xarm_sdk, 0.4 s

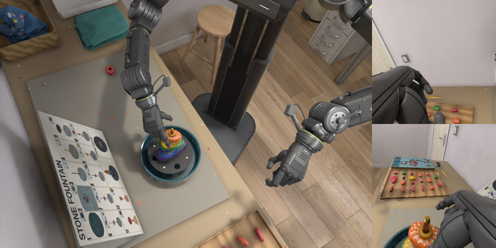R 530 -1 233, -28 45 -85, 85 53 0, 59, tips 13 -9 104, 13 89 104, 5 36 62, -8 33 55, -18 33 50. L 549 304 379, 40 -34 -85, -91 -25 -33, 20, tips 13 -16 91, 14 -62 91, 5 -37 62, -9 -34 56, -18 -33 50. Base. Camera 884 227 1068, -43 -21 -88, -55 83 7
right.set_servo_cartesian([529.5, -0.6, 232.5, 180.0, -32.0, 122.3])
right.set_gripper_position(624)
right.move_thumb(13.2, -9.1, 103.6)
right.move_index(12.9, 89.0, 103.8)
right.move_middle(5.4, 36.4, 61.9)
right.move_ring(-8.2, 33.5, 55.4)
right.move_little(-18.1, 33.1, 50.0)
left.set_servo_cartesian([549.3, 304.1, 379.1, -159.1, -23.9, -83.7])
left.set_gripper_position(215)
left.move_thumb(13.5, -16.4, 90.6)
left.move_index(13.6, -62.0, 91.4)
left.move_middle(5.4, -36.6, 62.1)
left.move_ring(-8.7, -34.0, 55.7)
left.move_little(-18.3, -32.9, 49.7)
base.move(0.0, 0.0, 0.0)

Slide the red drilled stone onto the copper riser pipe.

right.set_servo_cartesian([536.6, -18.5, 242.7, 180.0, -31.5, 123.8])
right.set_gripper_position(596)
right.move_thumb(13.3, -7.8, 104.1)
right.move_index(12.9, 81.9, 105.8)
right.move_middle(5.4, 36.3, 61.4)
right.move_ring(-8.2, 33.4, 55.4)
right.move_little(-18.1, 33.1, 50.3)
left.set_servo_cartesian([549.2, 304.0, 379.1, -159.1, -23.8, -83.7])
left.set_gripper_position(216)
left.move_thumb(13.6, -15.8, 90.6)
left.move_index(13.6, -61.3, 91.3)
left.move_middle(5.4, -36.7, 61.9)
left.move_ring(-8.7, -34.1, 55.8)
left.move_little(-17.9, -32.9, 49.5)
